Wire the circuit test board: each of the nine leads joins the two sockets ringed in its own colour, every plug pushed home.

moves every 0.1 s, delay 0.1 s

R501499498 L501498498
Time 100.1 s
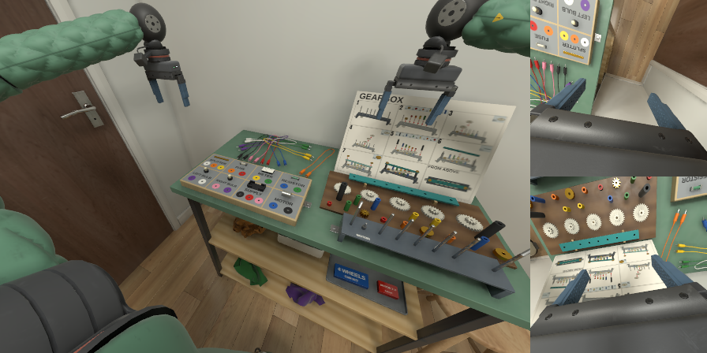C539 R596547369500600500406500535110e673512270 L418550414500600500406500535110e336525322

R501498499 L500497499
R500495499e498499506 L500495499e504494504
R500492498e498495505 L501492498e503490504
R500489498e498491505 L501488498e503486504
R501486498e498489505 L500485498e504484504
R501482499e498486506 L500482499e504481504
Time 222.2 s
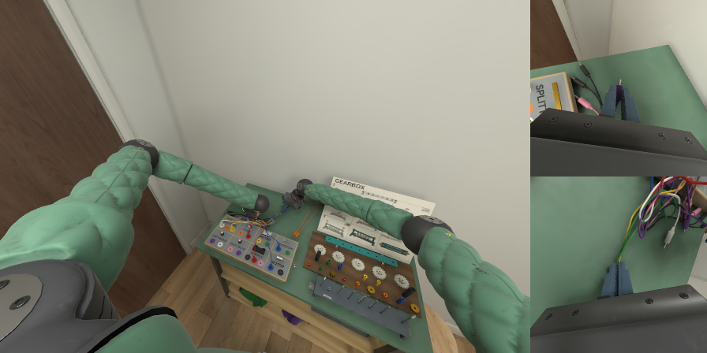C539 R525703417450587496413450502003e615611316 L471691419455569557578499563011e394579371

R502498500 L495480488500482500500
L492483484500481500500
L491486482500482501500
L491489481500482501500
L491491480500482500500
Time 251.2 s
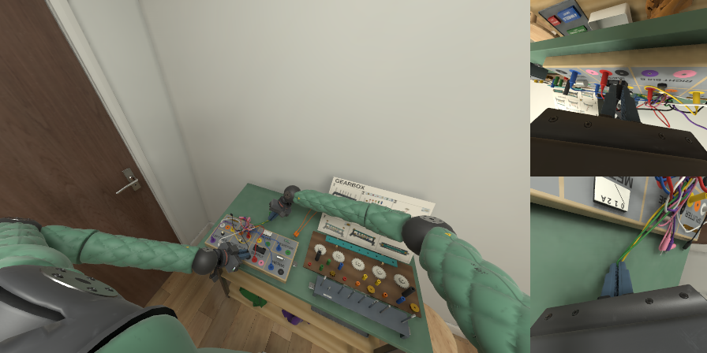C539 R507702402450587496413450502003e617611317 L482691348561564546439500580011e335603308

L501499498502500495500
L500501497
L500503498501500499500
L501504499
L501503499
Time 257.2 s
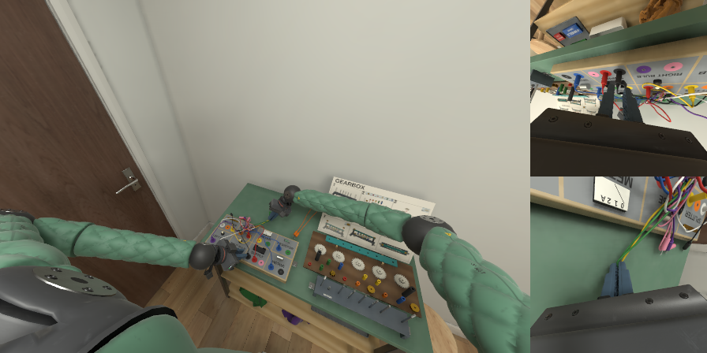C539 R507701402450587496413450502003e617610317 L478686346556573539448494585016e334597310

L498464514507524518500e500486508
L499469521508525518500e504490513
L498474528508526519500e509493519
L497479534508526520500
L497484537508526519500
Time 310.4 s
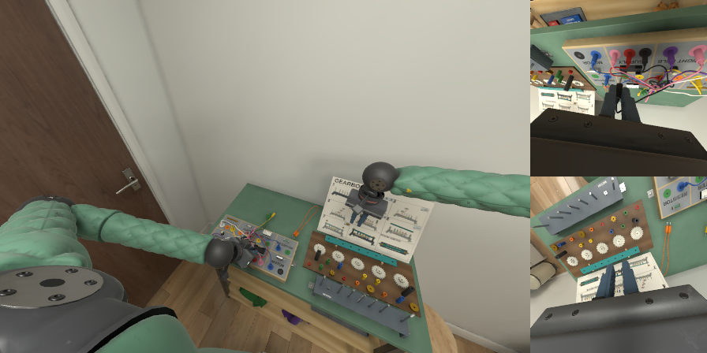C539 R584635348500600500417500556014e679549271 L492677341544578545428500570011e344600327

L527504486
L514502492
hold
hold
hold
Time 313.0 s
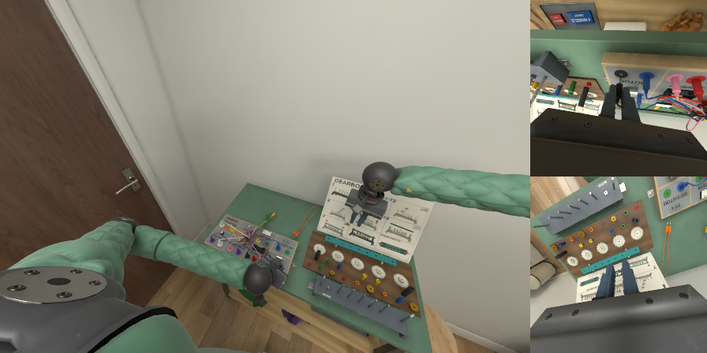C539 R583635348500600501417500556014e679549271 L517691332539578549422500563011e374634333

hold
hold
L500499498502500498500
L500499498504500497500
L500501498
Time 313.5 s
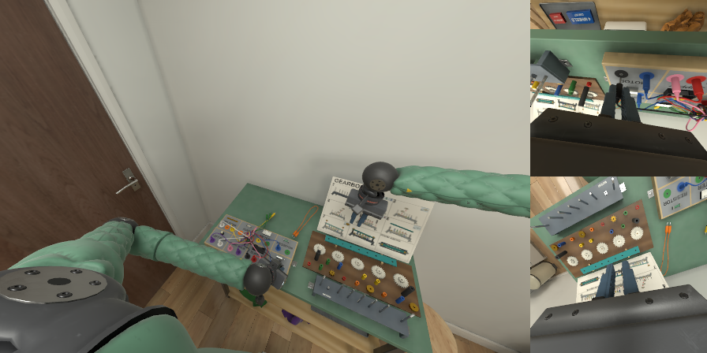C539 R583635348500600501417500556014e679549271 L517691332540577549422500563011e373634332

L500502499
L500502499
L500503499
L500504499e502498504
L500504499
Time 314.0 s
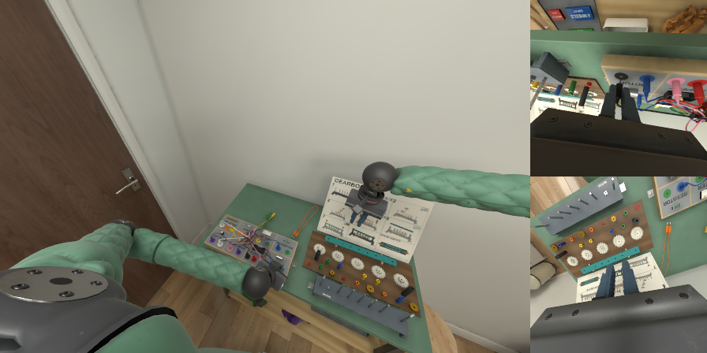C539 R583635348500600501417500556014e679549271 L517692332541575551422500563011e373635331

L500502499
hold
hold
L500505498
L500510498
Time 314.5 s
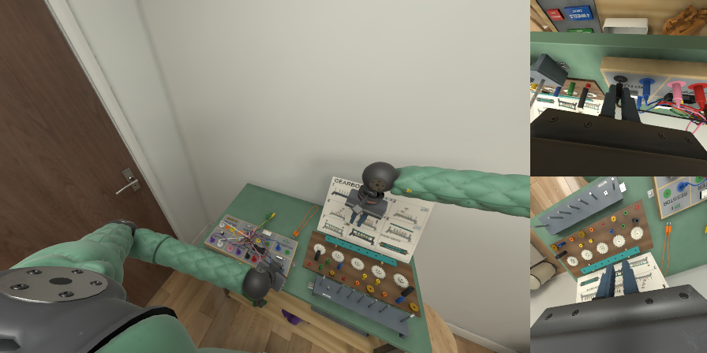C539 R583635348500600501417500556014e679549271 L517694332541575552422500563011e373635331

L500511498
L500511498499501500500
L500511498
hold
hold
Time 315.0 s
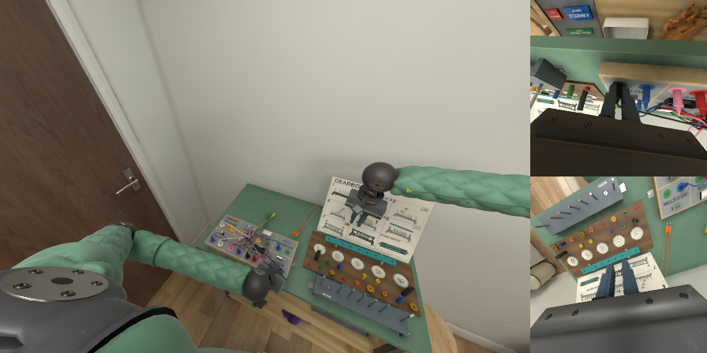C539 R583635348500600501417500556014e679549272 L517697332542574552422500563011e373636331

L500508498
L500509498
L500510498
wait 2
L500505498
L500501497498500501510
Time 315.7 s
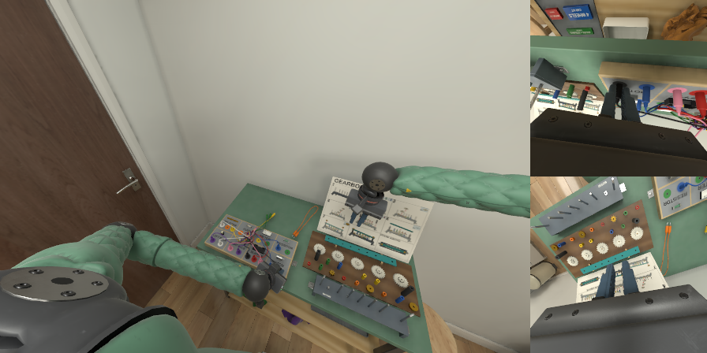C539 R583635349500600501417500556014e679550272 L517697333542574553422500563011e373636331

L500500497498500501505
hold
hold
L499497498
L496487494e499493506
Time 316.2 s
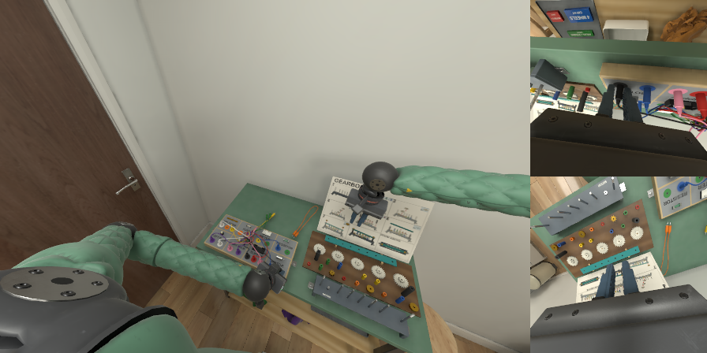C539 R583635348500600501417500556014e679549271 L517697331542575551422500563016e373636330

L493475492501502501500e496488508
L492464496503509508500e499480517
L493460504506516515500e505472529
L495464516507520519500
L495470527508522522500
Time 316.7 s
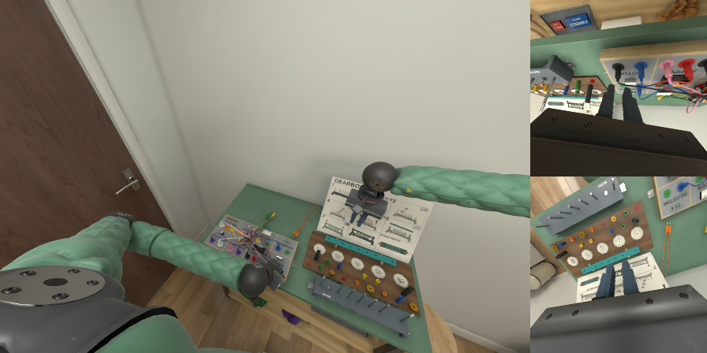C539 R583635348500600501417500556014e679549272 L514683331539577550431489572016e372628337

L495476535509523523500
L494482538509523523500
L494487539508523523500e509461528
L494490539508523522500e510462525
L494492541509524523500
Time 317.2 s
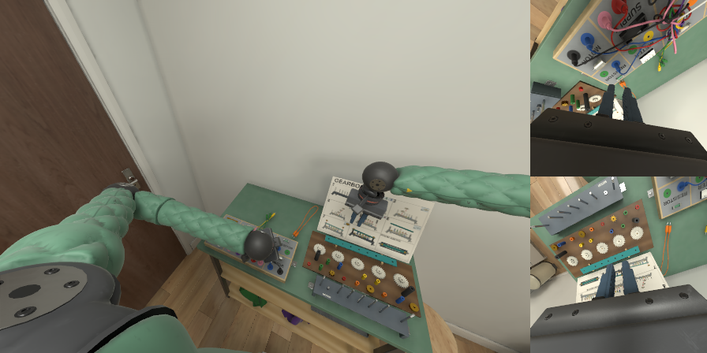C539 R583635348500600500417500556014e679549271 L511671349526584548479456588016e376608353

L493494541509524523500
L494496541508523522500
L494498542508523523500
L494500541509524523500e516474517
L494501540509524523500
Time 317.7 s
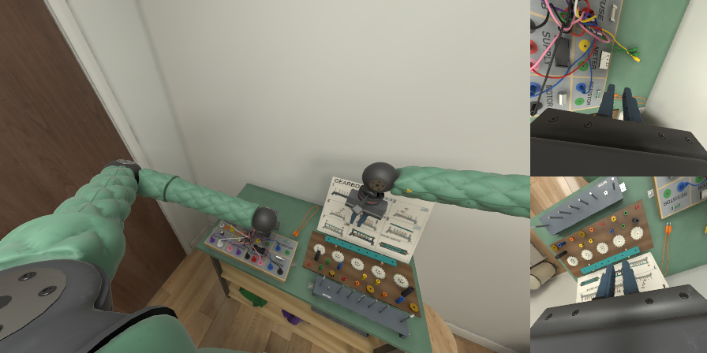C539 R583635348500600501417500556014e679549271 L507670375511584553544448573016e381589364

L494502540509524523500
L495505538509523522500
L495509538509523522500
L495514536509524523500e519487512
L496519532509524523500e521490512
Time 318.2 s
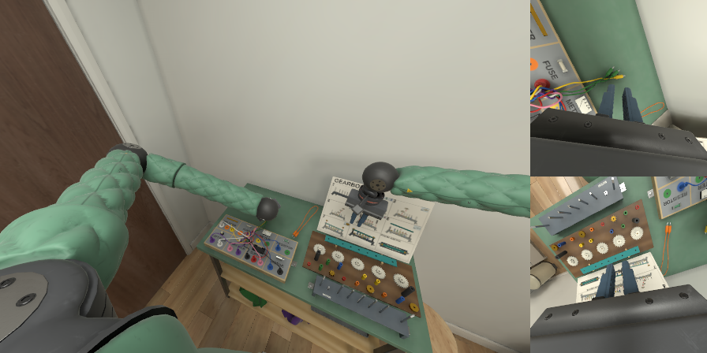C539 R583635348500600501417500556014e679549270 L504674397502577564588468534016e388579370

L497525528508523521500e524496511
L498533519507519518500e526504510
L499538512506515515500e527513508
L499538505503508508500e523518505
L499530501501502502500
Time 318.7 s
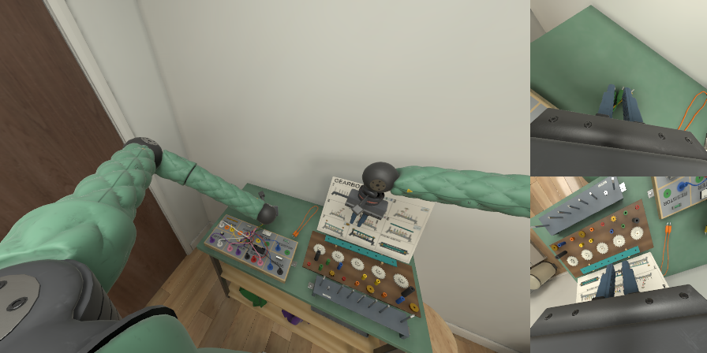C539 R583635347500600501417500556014e678549270 L502689409502569572600498499016e397579373

L499518499
L500504498
hold
hold
hold
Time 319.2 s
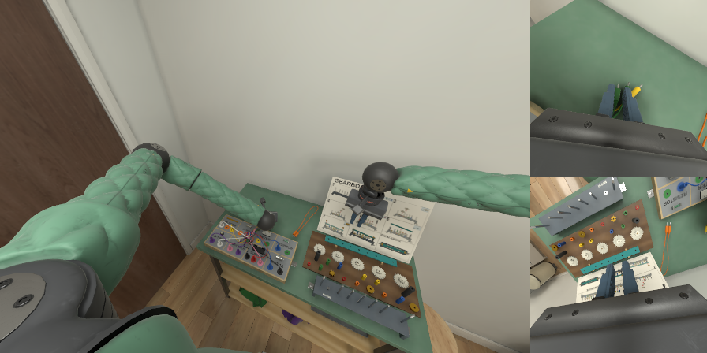C539 R583635347500600501417500556014e679549270 L502698409502568573600500497016e400584374

L499503508
L499508516500501500500
L499509518
L499508516
L500508511
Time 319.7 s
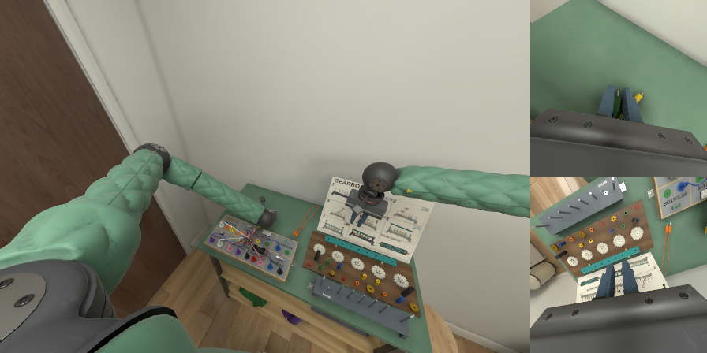C539 R583635347500600501417500556014e678549270 L502701415502569573600500497016e401585374

L500508504
L501505499501500500500
L503501495
L503499491
L502499487
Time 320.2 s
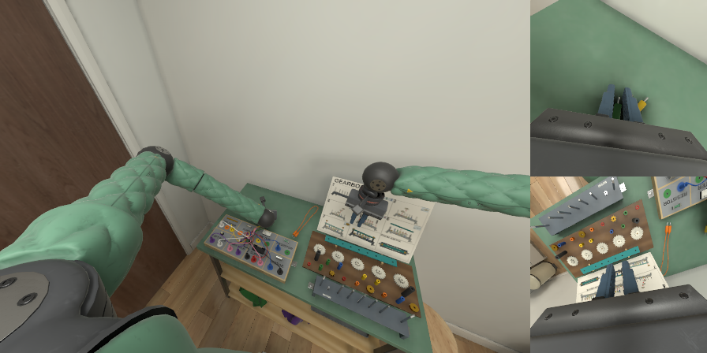C539 R583635347500600501417500556014e679549270 L503704417502568573600500497016e403587374

L500499485
L499499484e506503501
L499499485e506500502
L500500489e505503501
L500500494499500500484
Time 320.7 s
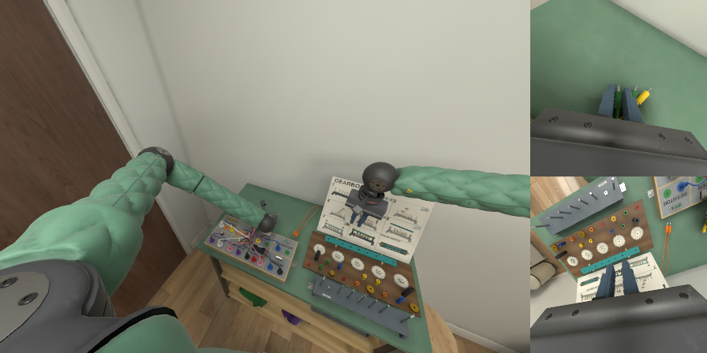C539 R583635347500600501417500556014e678549270 L503705411502568574600500496016e403587374

hold
hold
hold
hold
hold
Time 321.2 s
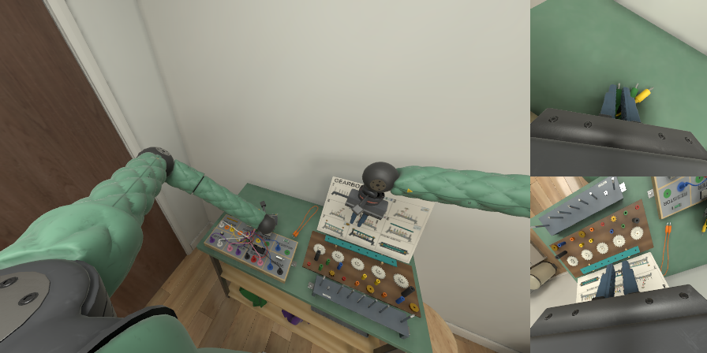C539 R583635347500600501417500556014e678549270 L503704410502568573600500496011e402588374

hold
hold
L500498499500500500500
hold
hold
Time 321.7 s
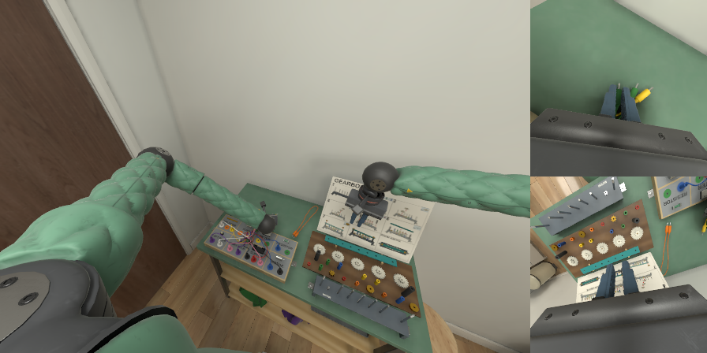C539 R583635347500600501417500556014e678549270 L503704410502568573600500496011e402588374

hold
L500498499500500500510
L500499498500500500505
hold
hold
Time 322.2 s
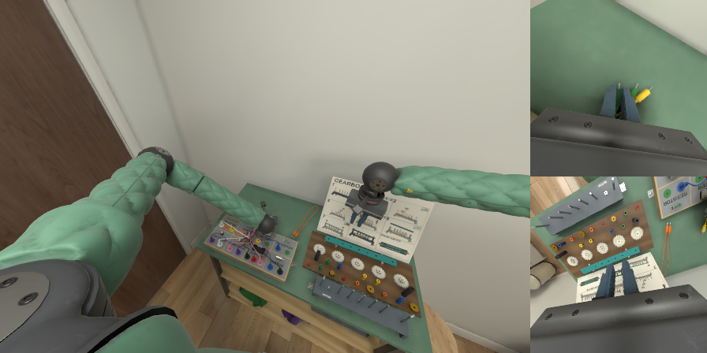C539 R583635347500600501417500556014e678549270 L503704410502568573600500496011e403588374

hold
hold
hold
hold
L500499498499500500500
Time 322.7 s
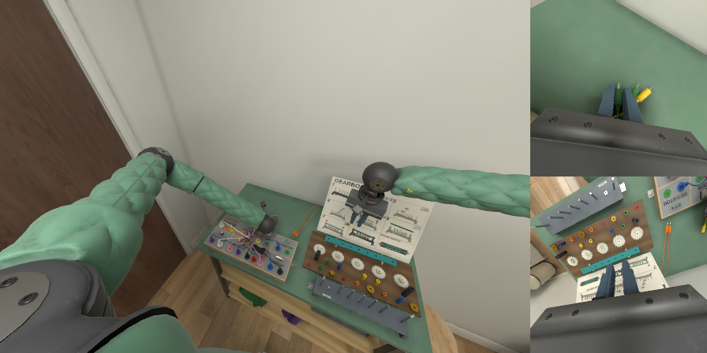C539 R583635347500600501417500556014e679549270 L503704410502568573600500496016e403588374

L500499496495500500500
L501499495492500500500
L501500494492500500500
L500500494493499500500
L499500495
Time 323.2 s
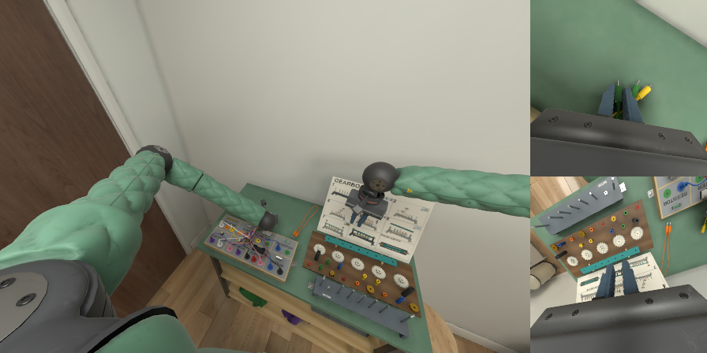C539 R583635347500600501417500556014e679549270 L503705408502575566600500497016e402586374

hold
L499500498500500500484
hold
hold
hold
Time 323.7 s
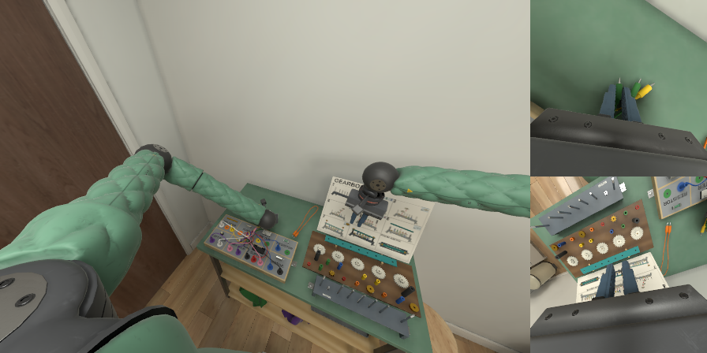C539 R583635347500600501417500556014e679549270 L503705407502577564600500497011e401585374

hold
hold
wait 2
L500487497497500500500
L500473496493500500500
L498462493486500500500
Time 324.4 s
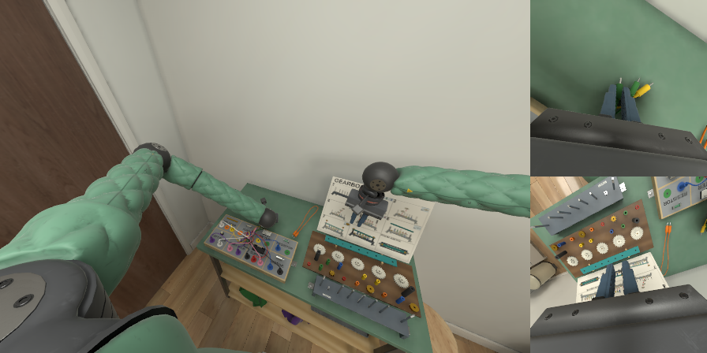C539 R583635347500600500417500556014e678549270 L503700407502580560600500497011e399581374

L498459488480501501500e490462503
L497463486477502501500e493461503
L498470484475504501500e497470502
L498476482475505502500
L499479481476505502500
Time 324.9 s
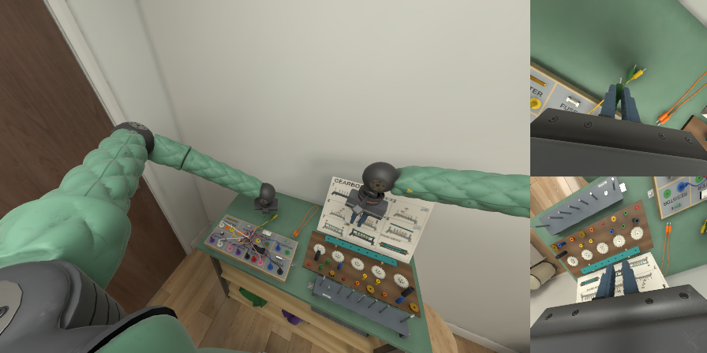C539 R583635347500600501417500556014e679549270 L502684400502596527600500493011e393566374

L500484480476505503500
L500487477475506504500
L501490476476507504500
L501492476476507504500
L501495474476507505500e523512508
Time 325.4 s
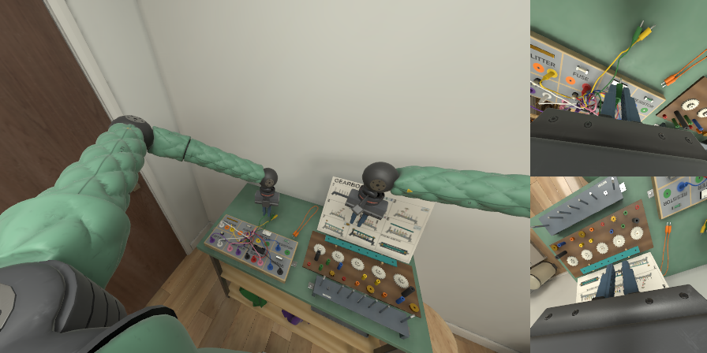C539 R583635347500600501417500556014e679549270 L502677388496598482598500482011e394561374

L502498471477508505500e527512509
L502501469478509506500
L502505466479510507500
L502514463480510507500
L501520466484509507500e536528506
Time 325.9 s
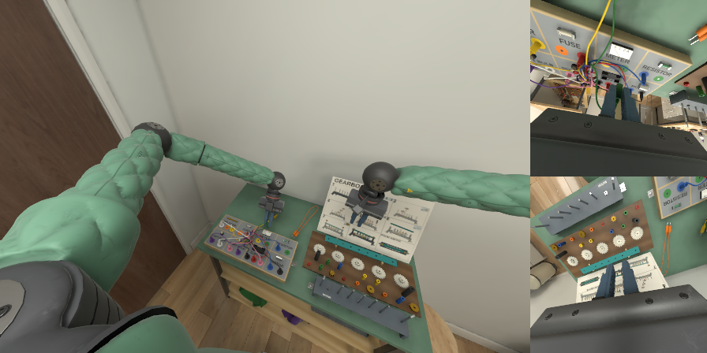C539 R583635347500600501417500556014e678549270 L503678372480581445594500466011e405567378

L500525476490506504500e530525504
L500527488e520522501
L498522495
L497514497501500500500
L494507497
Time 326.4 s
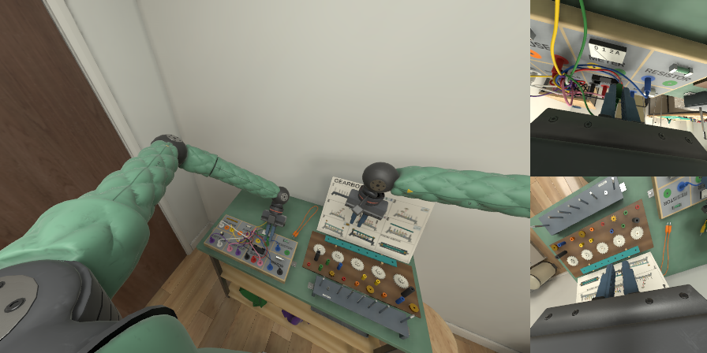C539 R583635347500600501417500556014e678549270 L503691363472572437591499459011e415579379

L490501496
L488499494
L489499494
L497499498
L505498502
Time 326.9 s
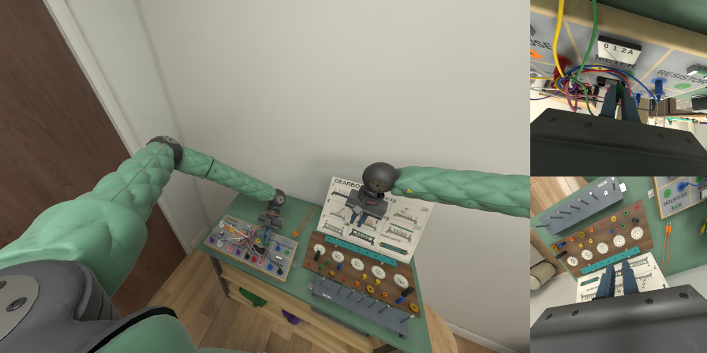C539 R583635347500600501417500556014e679549270 L499693361472573437591500459011e411580378

L510497504
L510496504e517501504
hold
L501497500
hold
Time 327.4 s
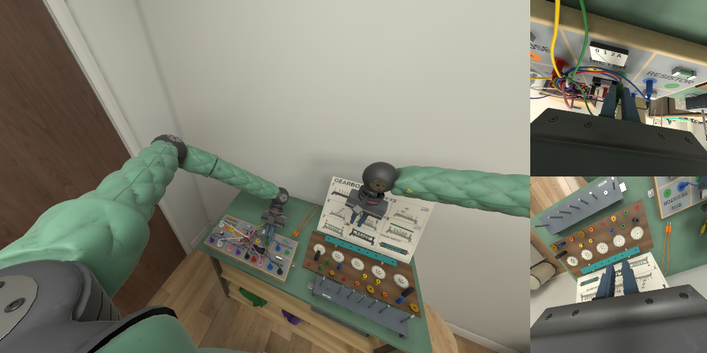C539 R583635347500600501417500556014e678549270 L502692363472572437591500459011e415579379

hold
hold
L500499499
hold
hold
hold
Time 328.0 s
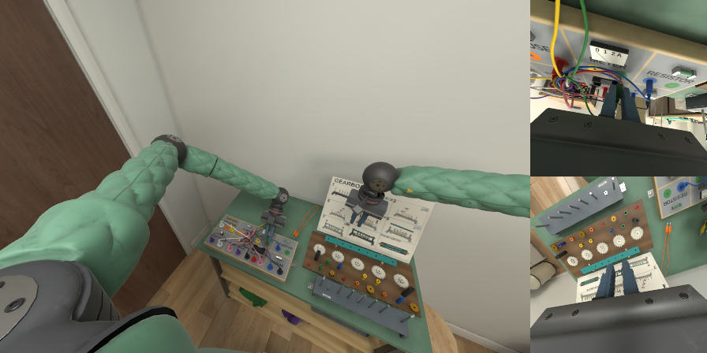C539 R583635347500600501417500556014e678549270 L502691363472572437591500459011e415579379

hold
L498498499
hold
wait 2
L498499498
L496500498
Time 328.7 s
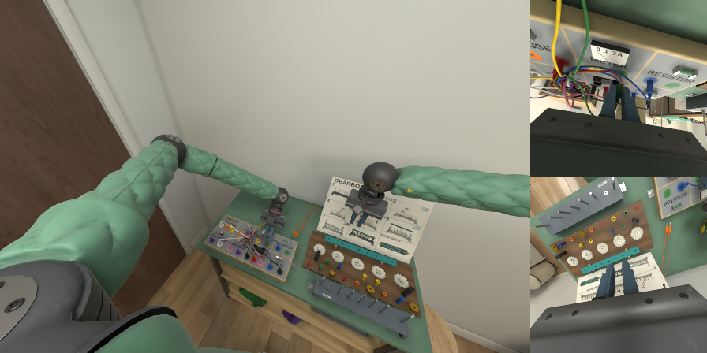C539 R583635347500600501417500556014e678549270 L502691363472572437591500459011e415579379

L497501498
L499502499
L500504499
L499505499
L499503499
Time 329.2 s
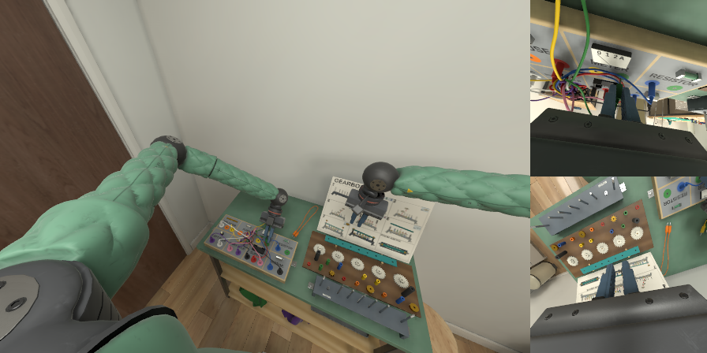C539 R583635347500600501417500556014e678549270 L501693363472572437591500459011e414580379

hold
hold
L499500499
L499497499
L498494498
L498492498
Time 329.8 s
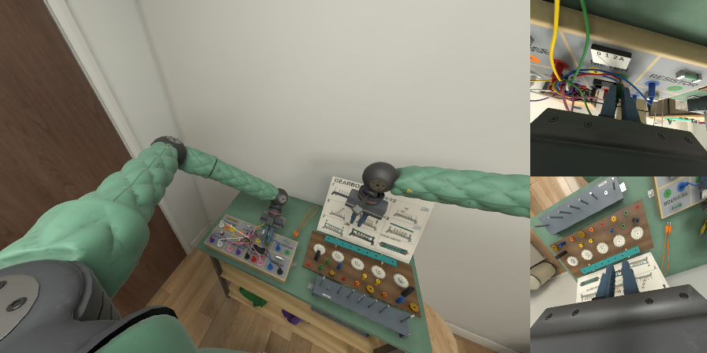C539 R583635347500600501417500556014e678549270 L501693363472572437591500459011e414580379

hold
hold
hold
hold
hold
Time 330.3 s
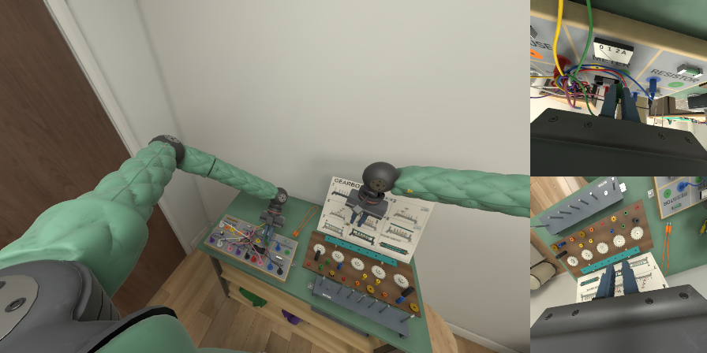C539 R583635347500600501417500556014e678549270 L501691363472573437591500459011e413579379

L502500501
L503500502
L502501501
L500502499
L499504499
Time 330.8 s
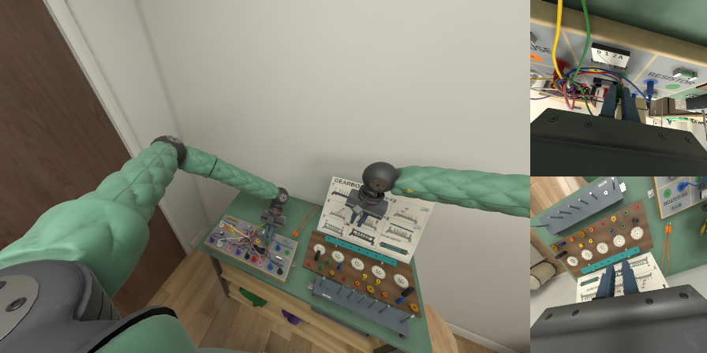C539 R583635347500600501417500556014e678549270 L502692363472572437591500459011e414580379

L499504499e509505501
L500502499e508503501
L500500499e508503501
hold
hold
L500504499
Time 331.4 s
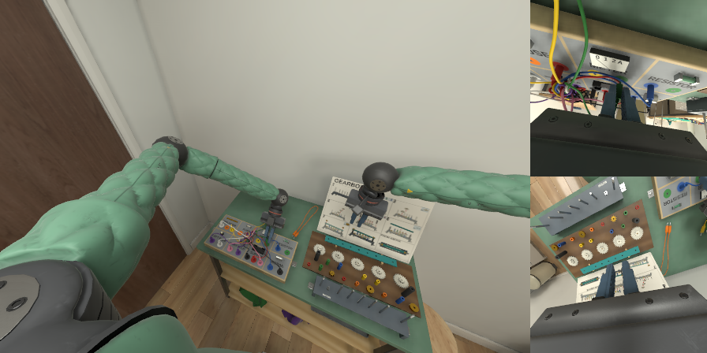C539 R583635347500600501417500556014e678549270 L502694363472572437591500459011e415580379

L500508500
L500510500
L500509499
L500507499
L500506500
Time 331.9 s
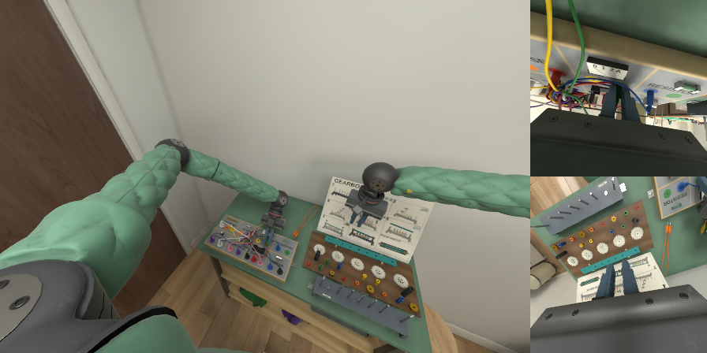C539 R583635348500600501417500556014e678549271 L502697364471572436591500459011e417583379

hold
hold
L500507499
L500508499
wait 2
L499504499
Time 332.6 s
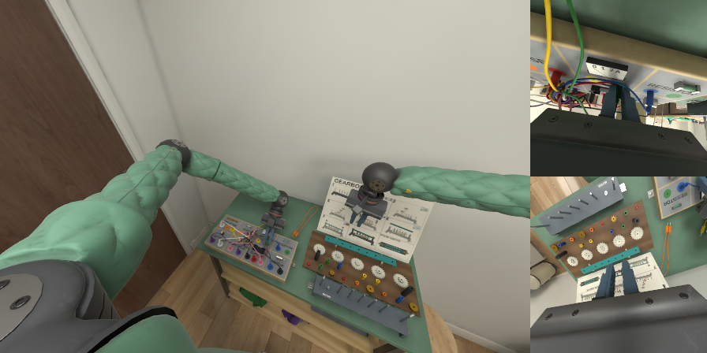C539 R583635348500600501417500556014e679549272 L502697365471571436591500459011e418583380

L499500499502499498510
L499499499502499499505
hold
hold
L499496499
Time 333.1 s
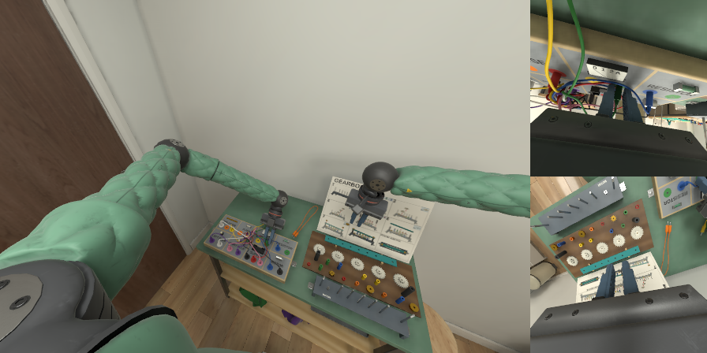C539 R583635347500600500417500556014e678549270 L502697363472572437591500460016e416583378

L502488505e508494503
L506479512502501499500
L510473523506501497500
L511473530510501495500
L509478530516502493500e499478503
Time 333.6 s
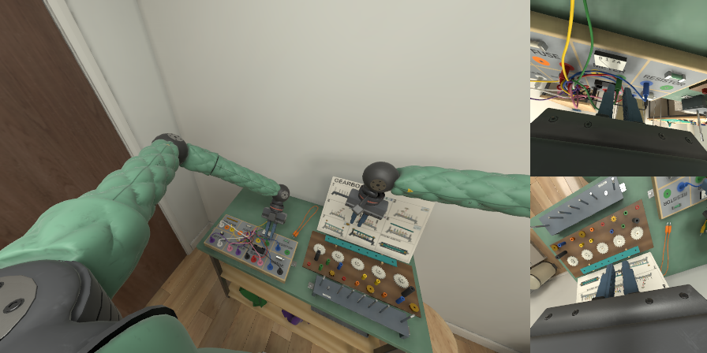C539 R583635347500600501417500556014e678549270 L504689369473575440591500459016e415577380

L505486526520503491500e493480501
L504490524521503489500e488482499
L504493523521504489500
L503494524522504489500
L502497523521504489500
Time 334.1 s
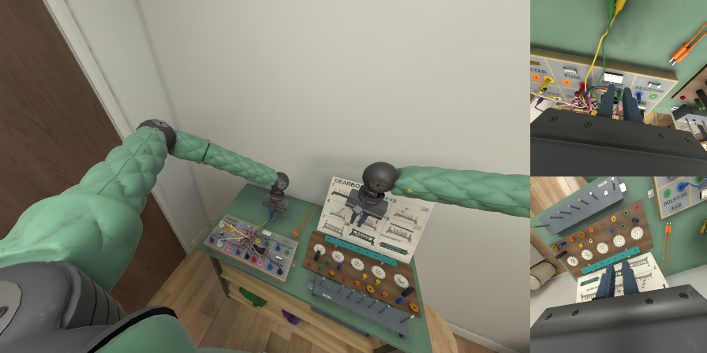C539 R583635347500600501417500556014e678549270 L508682385486595472589500454016e408565379

L501498524521504488500
L502500523521504487500
L501501521521505487500e483503494
L500501519520505487500e485505494
L501502518520505487500e482513492
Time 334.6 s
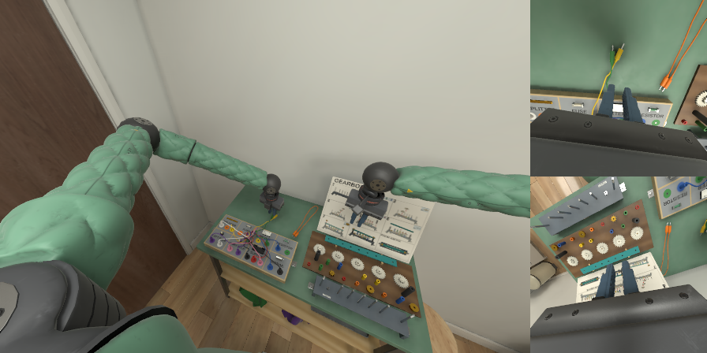C539 R583635347500600501417500556014e679549270 L509682397507599511584500446016e397563375

L501504517520505487500
L500506517519505486500
L500509518519505485500
L501515516518505485500
L502520515517504486500
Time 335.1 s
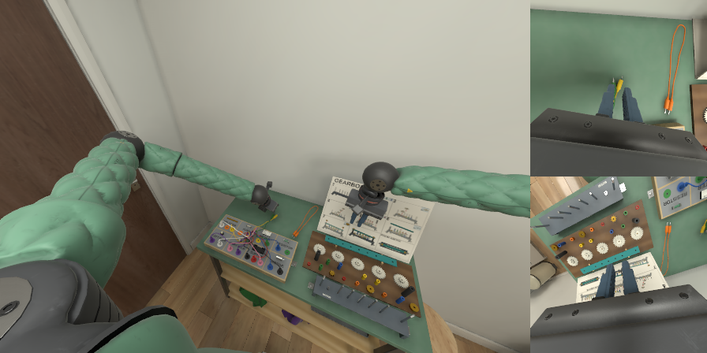C539 R583635347500600501417500556014e679549270 L510686409536581545578500438016e382577367

L502524511514503488500
L503526505511502491500
L502518501507501495500
L501506500
hold
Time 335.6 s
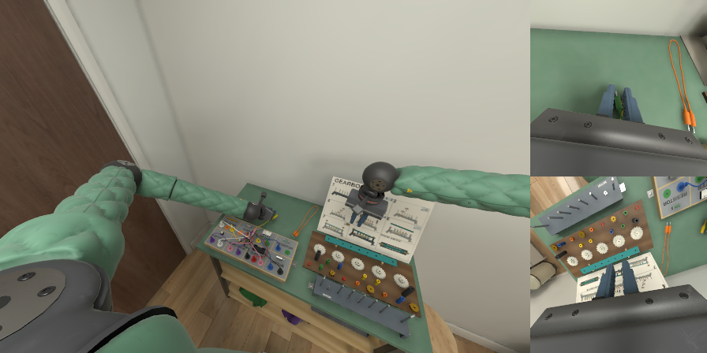C539 R583635347500600501417500556014e679549270 L512696413550565557575500434016e378594360

hold
hold
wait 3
L501499499
hold
hold
